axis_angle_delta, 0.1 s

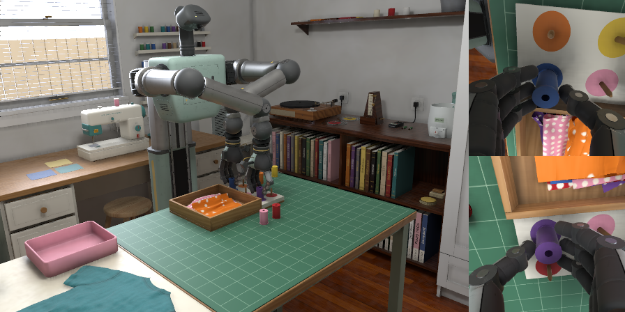R 499 -40 68, -6 0 -100, -100 3 6, 27, tips 0 -22 145, 23 18 147, 0 23 148, -23 19 146. L 340 -33 67, -6 -1 -100, 100 -2 -6, 27, tips 0 23 146, 23 -19 146, 0 -22 148, -23 -19 147. Base. Camera 1536 -1150 624, -70 66 -27, 69 72 -4

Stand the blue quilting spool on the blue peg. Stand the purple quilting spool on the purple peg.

right position: 0.0 0.0 0.0; gripper: 3.1; thumb: 0.0 -0.2 0.0; index: 0.0 0.2 0.0; middle: 0.0 0.2 0.0; ring: 0.0 0.2 0.0
left position: 0.0 0.0 0.0; gripper: 3.0; thumb: 0.0 0.2 0.0; index: 0.0 -0.2 0.0; middle: 0.0 -0.1 0.0; ring: 0.0 -0.2 0.0
base: 0.0 0.0 0.0
